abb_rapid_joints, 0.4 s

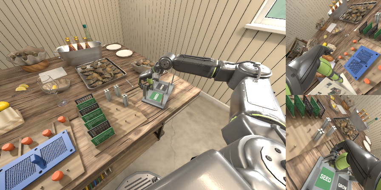R joints 91 61 -94 99 90 -50 -3, 529 -252 122, 1 -2 -100, 77 64 0, 20, tips 15 29 124, 24 65 125, 7 64 125, -10 43 56, -22 42 51. L joints 111 93 -69 118 -87 93 -154, 354 413 324, 1 -1 -100, -100 0 -1, 96, tips 15 12 123, 21 -106 124, 4 -106 125, -13 -107 122, -28 -104 102. Torso joints 335. Base. Camera 95 -34 546, 64 -30 -71, -42 -91 0
T_ROB_R: MoveAbsJ [91.2,61.2,-94.2,98.5,90.4,-50.0,-2.9], vmax, fine, tool0;
T_ROB_R: g_MoveTo 20.4;
T_ROB_R: Set_thumb [15.2,28.8,124.1];
T_ROB_R: Set_index [23.7,64.7,125.1];
T_ROB_R: Set_middle [6.6,63.7,125.4];
T_ROB_R: Set_ring [-9.9,43.2,55.8];
T_ROB_R: Set_little [-21.9,42.0,51.0];
T_ROB_L: MoveAbsJ [110.6,92.8,-69.4,118.2,-87.2,92.8,-154.3], vmax, fine, tool0;
T_ROB_L: g_MoveTo 96.0;
T_ROB_L: Set_thumb [15.0,12.0,123.1];
T_ROB_L: Set_index [21.1,-105.6,124.2];
T_ROB_L: Set_middle [4.0,-106.2,125.3];
T_ROB_L: Set_ring [-12.6,-106.9,121.5];
T_ROB_L: Set_little [-28.2,-104.4,102.2];
Set_torso [335.0];
Set_base [0.0,0.0,0.0];

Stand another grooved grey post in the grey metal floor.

T_ROB_R: MoveAbsJ [88.0,61.0,-95.8,98.0,89.0,-45.6,-3.7], vmax, fine, tool0;
T_ROB_R: g_MoveTo 5.8;
T_ROB_R: Set_thumb [16.4,47.9,117.7];
T_ROB_R: Set_index [22.4,55.4,121.9];
T_ROB_R: Set_middle [5.5,53.5,120.7];
T_ROB_R: Set_ring [-10.0,43.4,55.7];
T_ROB_R: Set_little [-21.6,42.0,50.9];
T_ROB_L: MoveAbsJ [110.6,92.8,-69.3,118.1,-87.1,93.0,-154.3], vmax, fine, tool0;
Set_base [0.1,0.0,0.0];
